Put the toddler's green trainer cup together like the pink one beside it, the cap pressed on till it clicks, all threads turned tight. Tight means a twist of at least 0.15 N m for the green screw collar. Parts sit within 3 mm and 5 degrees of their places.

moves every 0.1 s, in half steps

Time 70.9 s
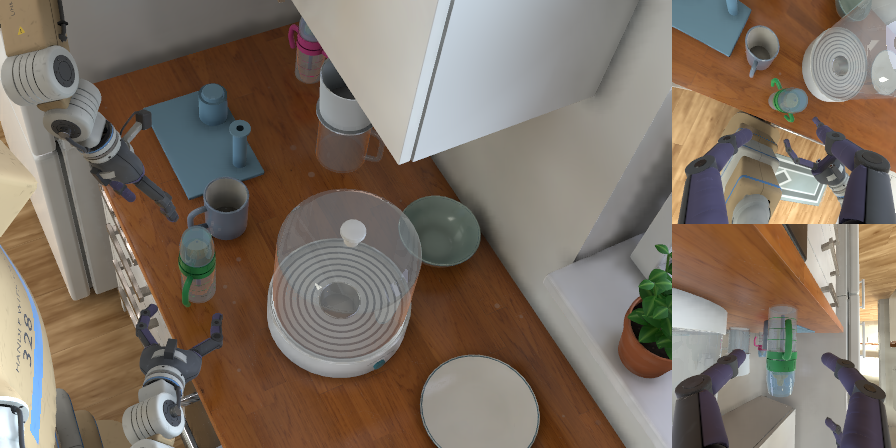C557 R471861440510538592401500511089t500447646i500552647e465833316 L457820466538593499577469444075t500546646i500455646e407731508

hold
hold
hold
hold
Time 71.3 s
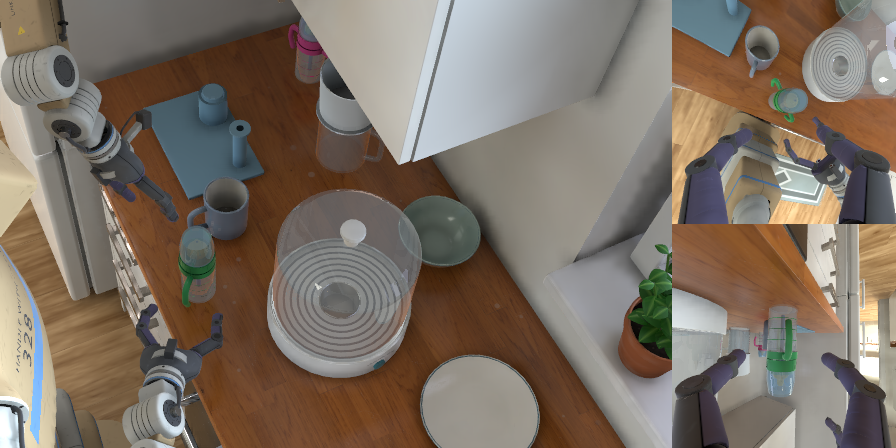C557 R471861440510538592401500511089t500447646i500552647e465833316 L457820466538593499577469444075t500546646i500455646e407731508

done
